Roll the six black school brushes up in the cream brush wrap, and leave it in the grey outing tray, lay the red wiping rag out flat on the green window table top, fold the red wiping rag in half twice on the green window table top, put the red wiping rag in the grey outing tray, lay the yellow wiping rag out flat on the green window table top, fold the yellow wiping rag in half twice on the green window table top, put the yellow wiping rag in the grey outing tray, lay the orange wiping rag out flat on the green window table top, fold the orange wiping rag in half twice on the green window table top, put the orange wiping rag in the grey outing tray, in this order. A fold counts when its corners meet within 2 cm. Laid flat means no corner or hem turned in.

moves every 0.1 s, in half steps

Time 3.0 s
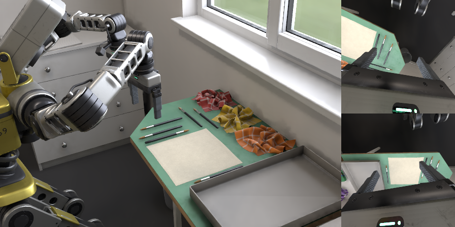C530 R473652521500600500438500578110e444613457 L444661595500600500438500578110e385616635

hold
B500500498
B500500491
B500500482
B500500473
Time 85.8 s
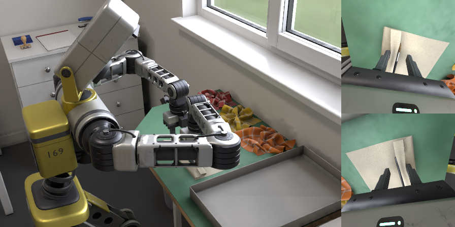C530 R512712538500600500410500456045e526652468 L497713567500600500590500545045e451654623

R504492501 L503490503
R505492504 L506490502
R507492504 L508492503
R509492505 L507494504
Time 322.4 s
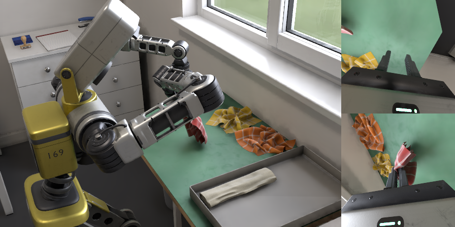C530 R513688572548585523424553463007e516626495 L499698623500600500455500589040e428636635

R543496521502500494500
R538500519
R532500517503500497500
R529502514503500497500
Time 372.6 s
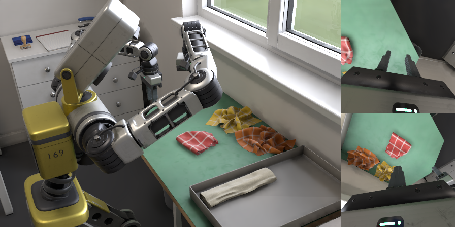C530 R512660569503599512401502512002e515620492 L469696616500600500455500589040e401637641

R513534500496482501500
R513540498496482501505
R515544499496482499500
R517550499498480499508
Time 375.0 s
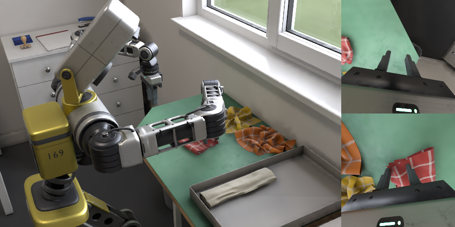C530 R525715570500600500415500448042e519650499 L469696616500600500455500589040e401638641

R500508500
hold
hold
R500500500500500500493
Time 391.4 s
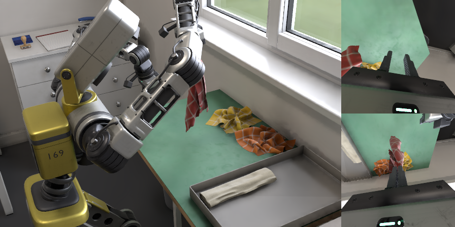C530 R511637575512598516449493585003e503607499 L474690601523597511455500589033e406633640

R515504494501534504500 L527480446508500484497e547466486
R515504494501534504500 L529482445508500484500e555462481
R517504493501536503500 L532484443508500484500
R517504493501536503500 L536484445508500484500
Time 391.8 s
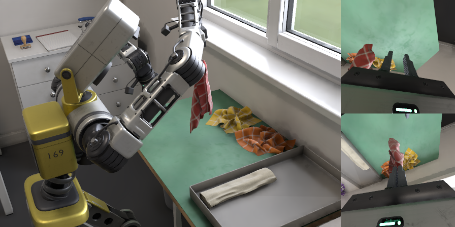C530 R514638574513598513472491596003e503607499 L481686589534592517455500589030e417626636

R515504494503534503500 L538484445508500484497
R515504494502534505500e496496499 L541484447508500484500
R515504494501534504500 L541488448508502484500
R514502496501532503500 L542488451508502484500e560474455
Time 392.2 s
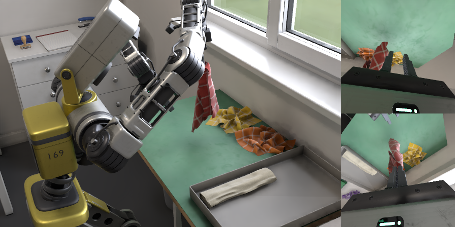C530 R518638573513599511498490599003e503607499 L489682578545586523455500589027e432621628

R512504496501530503500 L541490453508500484496
R513504494501528503500 L543492455508500484500
R513504494501528503500 L542494457506500483500
R512502496501526503500 L540494463508500484500
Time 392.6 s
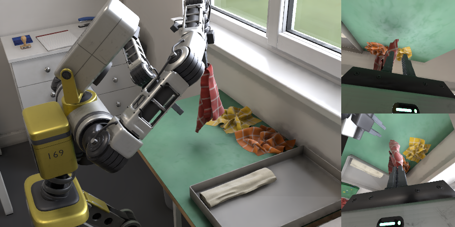C530 R520639572513599509520489597003e503607499 L498681568555579527455500589023e444617618

R512502496501524503500 L537496466508500484497
R510502497501522503500 L534498469508502484500
R508502496499520502500 L530498474508502484500e528492461
R508502496499518502500 L526498479508500484500
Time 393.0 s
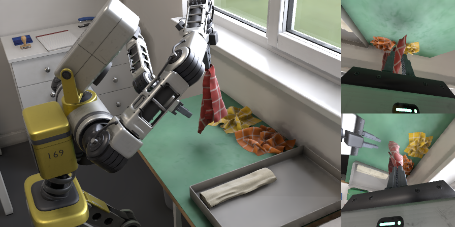C530 R523640571513599507536489593003e503607499 L506680562564570532455500590020e452616609

R507502498500514500500 L523498482508500484500
R504502499502508501500 L514500490
L503500497
hold
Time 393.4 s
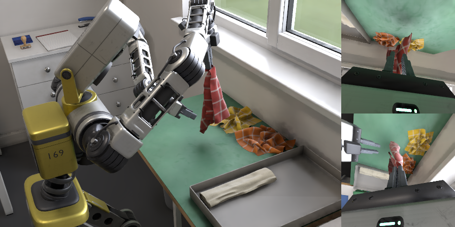C530 R524640571512599507542489590003e503607499 L509680559568564534455500589020e455616605

hold
hold
hold
hold
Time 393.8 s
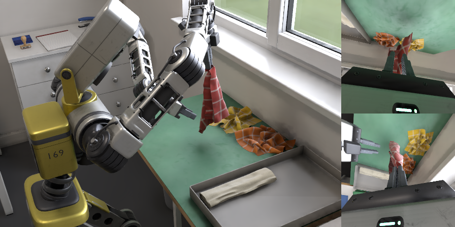C530 R524640571512599507542489590003e503607499 L509680559568564534455500590020e455616605

hold
hold
hold
hold
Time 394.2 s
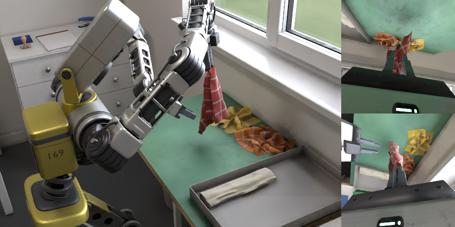C530 R524640571512599507542489590003e503607499 L509680559568564534455500590020e455616605

hold
hold
hold
hold
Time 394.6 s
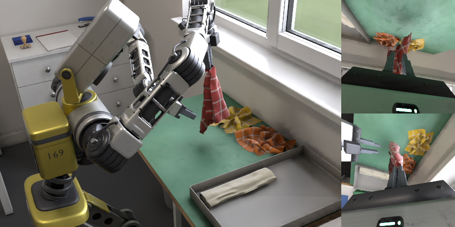C530 R524640571512599507542489590003e503607499 L509680559568564534455500590020e455616605

hold
hold
hold
hold
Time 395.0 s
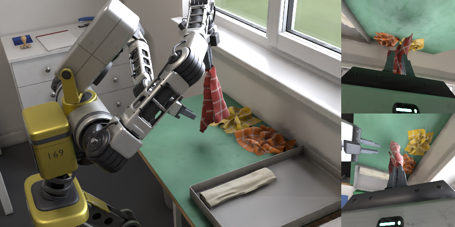C530 R524640571512599507542489590003e503607499 L509680559568564534455500590020e455616605

L503502503501506498500
L505504504501512496497
L506506506502518494500
L508506509500520494500
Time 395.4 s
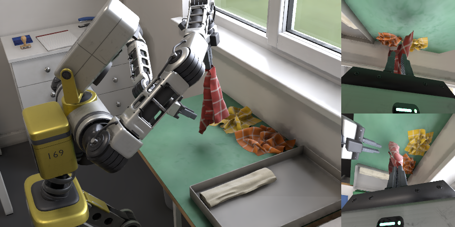C530 R524640571512599507542489590003e503607499 L510681560574562528464500593017e453617608

L509508510501524492500
L511508510501528492500
L511508510501530492500
L511508512501530492500e464514543
